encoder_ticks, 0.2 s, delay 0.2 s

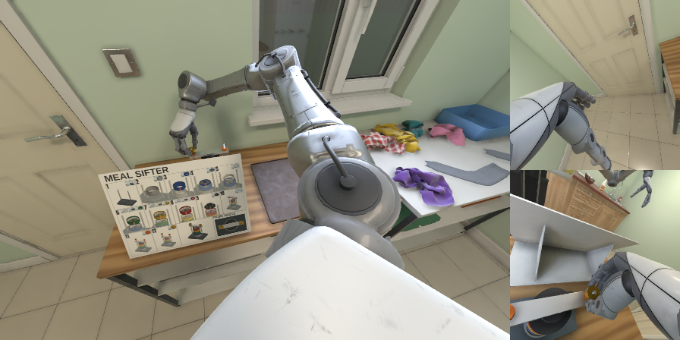R joints 85 67 -103 67 -31 75 75, 638 -325 204, -1 -2 -100, -23 97 -2, 21, tips 15 31 134, 26 69 135, 7 68 134, -11 46 60. L joints 14 81 20 132 80 -94 42, 490 449 371, 0 0 -100, -100 0 0, 104, tips 9 10 133, 25 -112 135, 6 -113 135, -11 -113 131. Torso joints 706. Base. Head -51 45. Camera 106 -63 627, 44 -55 -71, -78 -62 0
3013,2815,873,2808,1696,2901,2903,21,15,31,134,26,69,135,7,68,134,-11,46,60,2206,2969,2280,3554,2957,977,2529,104,9,10,133,25,-112,135,6,-113,135,-11,-113,131,706,0,0,2048,1462,2561

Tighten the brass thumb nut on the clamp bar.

3078,2957,780,3065,1628,2455,3426,7,15,42,131,25,63,134,7,63,133,-11,46,60,2208,2970,2278,3554,2957,977,2529,104,9,10,133,25,-112,135,6,-113,135,-11,-113,131,705,0,0,2048,1464,2561
